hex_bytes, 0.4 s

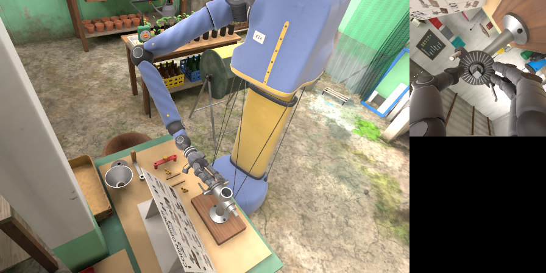R 123 924 616, 54 1 -84, 59 71 39, 58, tips 0 -40 176, 15 41 178, -15 41 178. Base. Camera 1964, 7 72 69, 100 -9 0

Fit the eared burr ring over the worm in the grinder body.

8047FF7FA8008008007F380068284A80092F82C80092D828800800800
